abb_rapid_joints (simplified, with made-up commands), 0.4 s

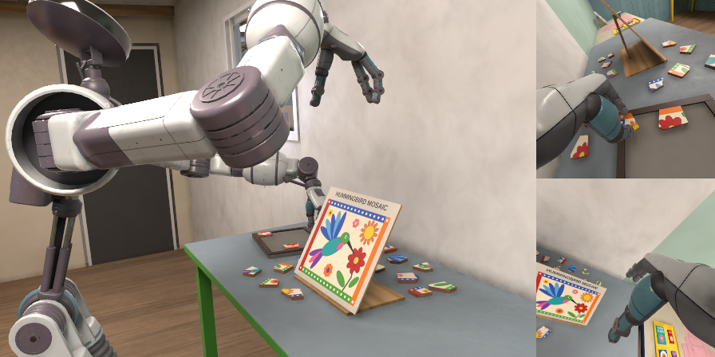R joints 107 54 -56 113 -107 101 -129, 648 -243 546, 0 0 -100, 100 0 0, 119, tips 21 -14 152, 30 130 154, 6 130 155. L joints 77 47 -68 69 109 -71 -61, 754 301 65, -14 -4 -99, -27 96 0, 14, tips 20 -33 154, 23 -80 155, 9 -55 79. Torso joints 531. Base. Camera 221 -1223 538, 23 96 -16, 97 -24 -6
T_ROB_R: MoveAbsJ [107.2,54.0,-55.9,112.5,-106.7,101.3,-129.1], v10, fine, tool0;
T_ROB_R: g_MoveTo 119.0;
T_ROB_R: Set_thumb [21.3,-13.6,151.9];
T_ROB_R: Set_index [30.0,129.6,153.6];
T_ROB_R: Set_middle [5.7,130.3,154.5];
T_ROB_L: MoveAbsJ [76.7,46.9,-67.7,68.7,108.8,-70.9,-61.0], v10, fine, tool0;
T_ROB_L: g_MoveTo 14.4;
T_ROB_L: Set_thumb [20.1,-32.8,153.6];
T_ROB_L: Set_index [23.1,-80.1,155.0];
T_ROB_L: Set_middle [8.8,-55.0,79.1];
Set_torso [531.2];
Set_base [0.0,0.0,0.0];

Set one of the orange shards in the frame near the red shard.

T_ROB_R: MoveAbsJ [107.1,54.0,-55.9,112.5,-106.7,101.3,-129.1], v10, fine, tool0;
T_ROB_L: MoveAbsJ [76.9,46.4,-68.2,68.4,108.3,-71.0,-58.7], v10, fine, tool0;
T_ROB_L: g_MoveTo 0.0;
T_ROB_L: Set_thumb [22.6,-54.9,147.6];
T_ROB_L: Set_index [26.1,-60.3,148.4];
T_ROB_L: Set_middle [8.8,-55.1,79.1];
Set_base [0.0,-0.1,0.0];
